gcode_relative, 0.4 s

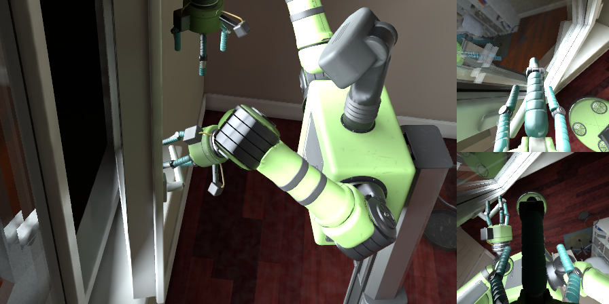R 351 -221 1410, 0 0 -100, 0 -100 0, 102. L 420 -110 1216, 71 -34 -62, -51 -85 -12, 59. Camera 438 1005 2342, -9 -70 -70, -100 8 6

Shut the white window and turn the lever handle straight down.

T2 G91 G1 X1.3 Y-0.8 Z-0.9 A0.1 B0.1 C0.1 S18.7
